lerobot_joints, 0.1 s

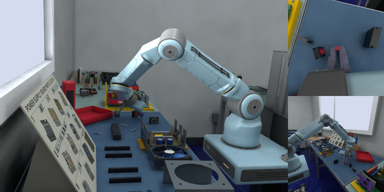R joints -5 52 -39 97 -24 73 104, 463 -252 31, -56 -32 -76, -50 87 0, 8. Torso joints 458. Base. Camera 693 1067 411, -18 -96 -21, -98 17 6
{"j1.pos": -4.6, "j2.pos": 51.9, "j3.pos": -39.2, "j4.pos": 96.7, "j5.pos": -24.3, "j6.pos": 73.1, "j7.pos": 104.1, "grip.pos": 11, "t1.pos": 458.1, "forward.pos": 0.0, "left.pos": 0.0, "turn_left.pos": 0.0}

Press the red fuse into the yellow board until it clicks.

{"j1.pos": -4.5, "j2.pos": 51.8, "j3.pos": -39.1, "j4.pos": 96.8, "j5.pos": -24.2, "j6.pos": 73.0, "j7.pos": 104.0, "grip.pos": 1, "t1.pos": 458.1, "forward.pos": 0.0, "left.pos": 0.2, "turn_left.pos": 0.0}
